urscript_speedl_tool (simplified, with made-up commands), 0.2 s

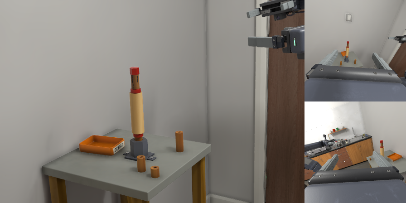R 369 131 1522, -61 7 -79, -76 21 61, 110. L 263 147 1030, -57 7 82, 81 -6 58, 110. Base. Camera 563, -1 27 96, 100 5 0

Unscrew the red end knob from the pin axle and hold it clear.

right: speedl(in_tool([0.000, 0.000, 0.000, 0.00, 0.00, 0.00]), a=5)
right: rq_move(0)
left: speedl(in_tool([0.000, 0.000, 0.000, 0.00, 0.00, 0.00]), a=5)
left: rq_move(0)
set_base([0.000, 0.000, 0.00])
